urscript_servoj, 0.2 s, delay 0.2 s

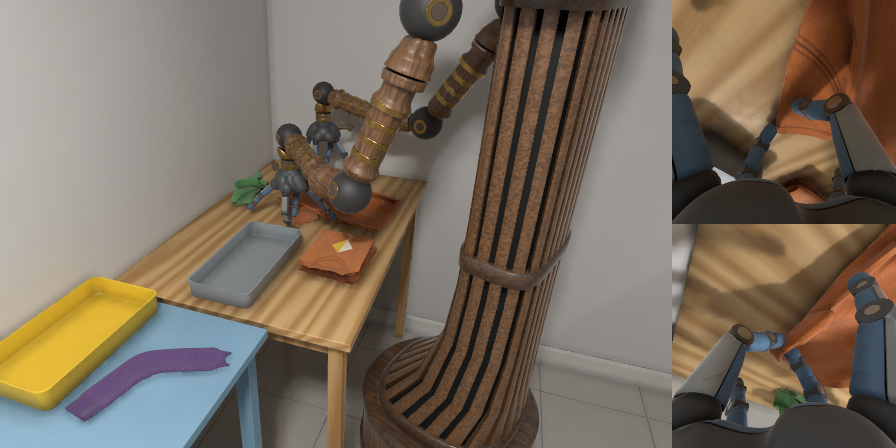R joints -4 26 -3 76 1 -102 -93, 728 -174 882, 0 0 -100, -18 98 0, 1, tips 0 -12 174, 116 0 177, 0 9 172, -123 0 175. L joints 46 18 -70 93 17 -98 143, 595 149 822, 0 0 -100, 46 -89 0, 40, tips 0 30 179, 146 0 157, 0 -30 179, -146 0 157. Torso joints 529. Base. Camera -452 1206 1580, 55 -69 -47, -77 -63 2
servoj([-0.0719, 0.4591, -0.0471, 1.3184, 0.0204, -1.7752, -1.6310]) # right
rq_move(253) # right
set_thumb([0.000, -0.012, 0.174]) # right
set_index([0.116, 0.000, 0.177]) # right
set_middle([0.000, 0.009, 0.172]) # right
set_ring([-0.123, 0.000, 0.175]) # right
servoj([0.7979, 0.3092, -1.2249, 1.6192, 0.2924, -1.7123, 2.4999]) # left
rq_move(203) # left
set_thumb([0.000, 0.030, 0.179]) # left
set_index([0.146, 0.000, 0.157]) # left
set_middle([0.000, -0.030, 0.179]) # left
set_ring([-0.146, 0.000, 0.157]) # left
set_torso([0.529])
set_base([0.000, 0.000, 0.0000])

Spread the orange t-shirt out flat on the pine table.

servoj([-0.0495, 0.4693, -0.0326, 1.2733, 0.0151, -1.7434, -1.6159]) # right
rq_move(255) # right
set_thumb([0.000, -0.009, 0.172]) # right
set_index([0.115, 0.000, 0.177]) # right
set_middle([0.000, 0.005, 0.170]) # right
set_ring([-0.129, 0.000, 0.170]) # right
servoj([0.8078, 0.3128, -1.2275, 1.6189, 0.2963, -1.7135, 2.4671]) # left
set_ring([-0.147, 0.000, 0.157]) # left
set_base([0.000, 0.000, -0.0002])
